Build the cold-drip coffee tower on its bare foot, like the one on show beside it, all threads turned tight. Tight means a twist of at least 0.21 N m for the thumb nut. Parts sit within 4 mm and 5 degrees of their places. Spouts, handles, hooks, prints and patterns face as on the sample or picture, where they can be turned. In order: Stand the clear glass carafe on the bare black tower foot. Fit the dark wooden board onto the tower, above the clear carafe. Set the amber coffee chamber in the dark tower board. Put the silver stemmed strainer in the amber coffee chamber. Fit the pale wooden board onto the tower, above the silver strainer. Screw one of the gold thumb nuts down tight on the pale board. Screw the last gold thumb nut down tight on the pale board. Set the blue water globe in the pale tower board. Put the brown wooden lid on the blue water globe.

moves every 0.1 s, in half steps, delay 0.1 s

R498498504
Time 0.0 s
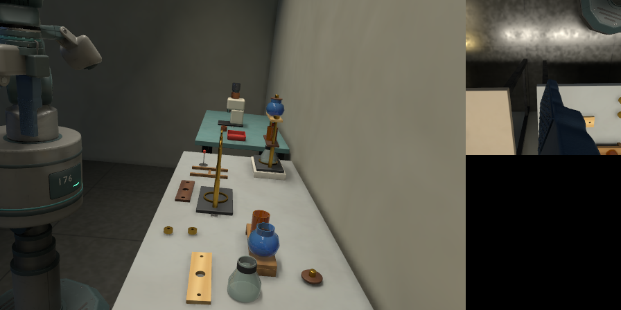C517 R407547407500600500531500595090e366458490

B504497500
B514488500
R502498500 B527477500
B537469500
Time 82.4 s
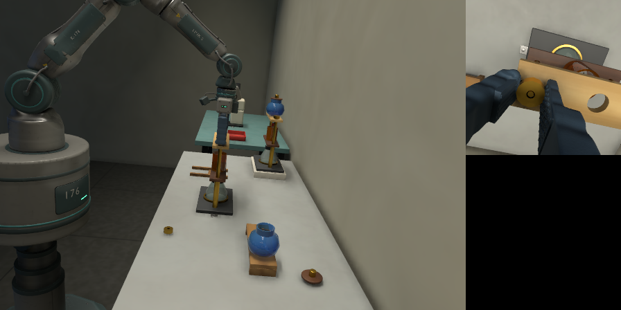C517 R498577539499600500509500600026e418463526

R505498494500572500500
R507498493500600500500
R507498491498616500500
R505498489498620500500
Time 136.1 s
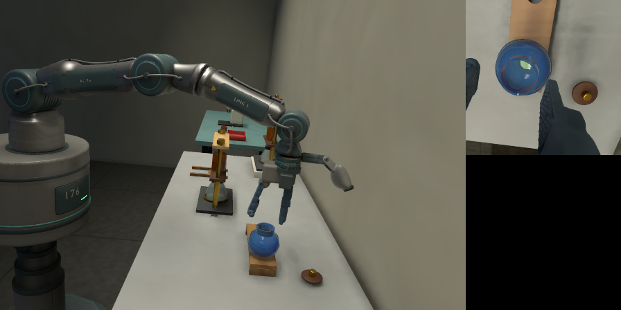C517 R539605457500600500599500485065e450520486

hold
R496498502
hold
hold
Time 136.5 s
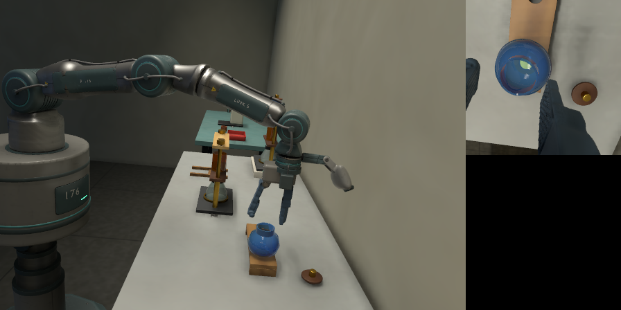C517 R539605458500600500599500486065e450521486

R494514501
R490530501
R490538501
R494530501
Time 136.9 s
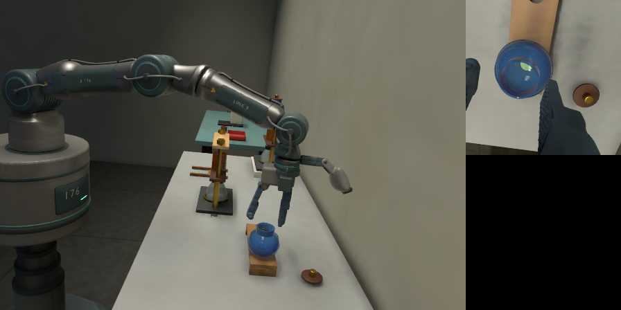C517 R539608458500600500599500486065e450521486

R494524503
R492516503
R494508501
hold
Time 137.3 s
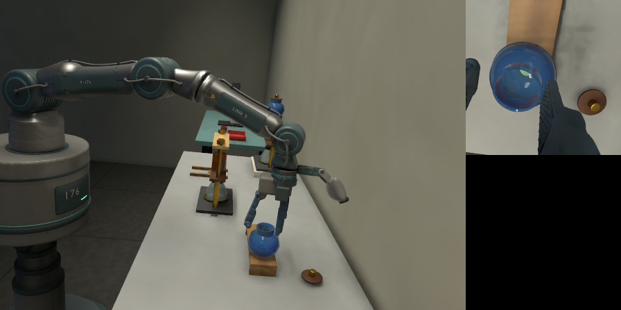C517 R538614458500600500599500486065e451522486

hold
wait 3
R496496502
R496496504
hold
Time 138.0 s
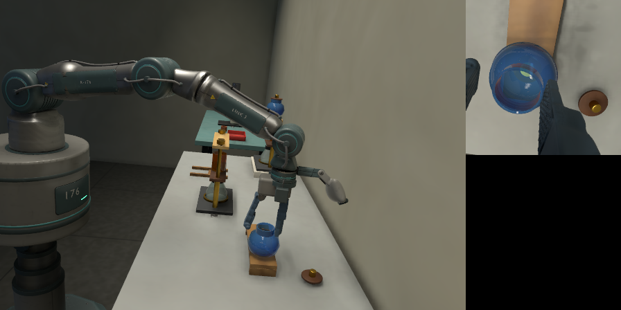C517 R538614458500600500599500486065e451522486

hold
hold
R496498502500500500473
hold
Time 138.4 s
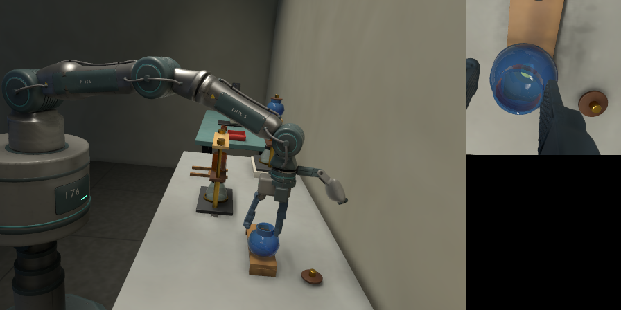C517 R538614458500600500599500486065e451522486

hold
hold
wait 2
R496480500
R498460502
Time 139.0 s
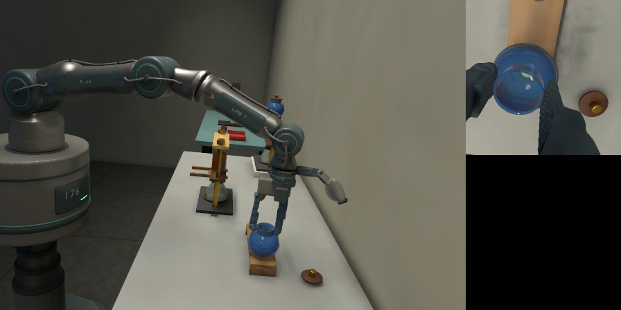C517 R538614458500600500599500486049e451522486

R497428506
R496410518500498500500
R495402542500492500500
R496408568500484500500
